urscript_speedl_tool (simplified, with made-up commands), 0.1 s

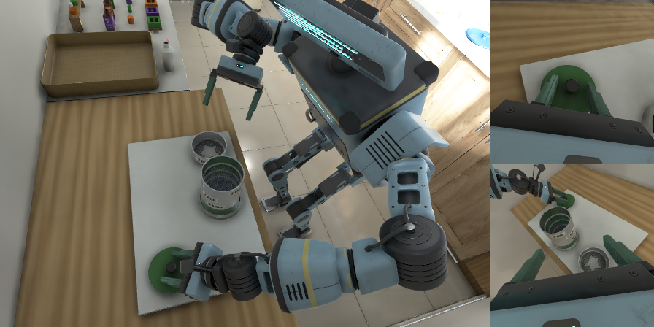R 21 535 537, -26 64 -73, -94 1 35, 110. L -86 718 177, -75 63 21, 26 -1 97, 52. Camera 771, 10 82 56, 99 -13 0

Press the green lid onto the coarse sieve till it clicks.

right: speedl(in_tool([0.000, 0.001, 0.000, 0.00, 0.00, 0.00]), a=5)
right: rq_move(0)
left: speedl(in_tool([-0.001, 0.000, 0.004, 0.00, 0.00, 0.00]), a=5)
left: rq_move(228)
